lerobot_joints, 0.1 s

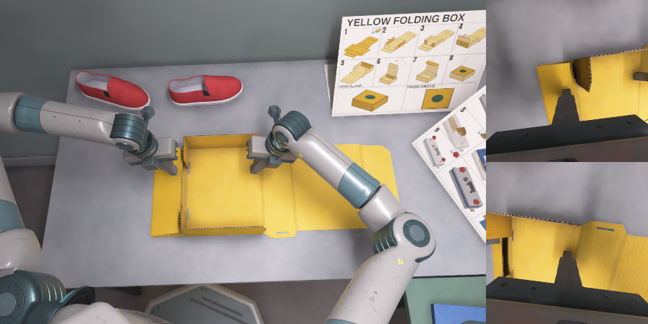R joints 72 21 -79 93 -93 81 44, 582 16 16, -13 30 -94, 39 -86 -33, 0. L joints 93 57 -108 129 79 -66 98, 483 228 33, 9 -18 -98, 40 -89 20, 0. Torso joints 647. Base. Camera 200 -139 1080, 34 17 -93, 39 -92 -3
{"right_j1.pos": 72.4, "right_j2.pos": 21.4, "right_j3.pos": -79.3, "right_j4.pos": 92.8, "right_j5.pos": -92.9, "right_j6.pos": 80.9, "right_j7.pos": 44.5, "right_grip.pos": 0, "left_j1.pos": 93.1, "left_j2.pos": 56.5, "left_j3.pos": -107.7, "left_j4.pos": 129.2, "left_j5.pos": 79.5, "left_j6.pos": -65.6, "left_j7.pos": 98.5, "left_grip.pos": 0, "t1.pos": 647.1, "forward.pos": 0.0, "left.pos": 0.0, "turn_left.pos": 0.0}

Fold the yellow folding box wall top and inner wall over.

{"right_j1.pos": 71.9, "right_j2.pos": 21.2, "right_j3.pos": -79.4, "right_j4.pos": 92.5, "right_j5.pos": -92.9, "right_j6.pos": 80.5, "right_j7.pos": 44.2, "right_grip.pos": 0, "left_j1.pos": 93.1, "left_j2.pos": 56.3, "left_j3.pos": -107.9, "left_j4.pos": 129.0, "left_j5.pos": 79.4, "left_j6.pos": -65.3, "left_j7.pos": 98.5, "left_grip.pos": 0, "t1.pos": 647.2, "forward.pos": 0.0, "left.pos": 0.0, "turn_left.pos": 0.0}
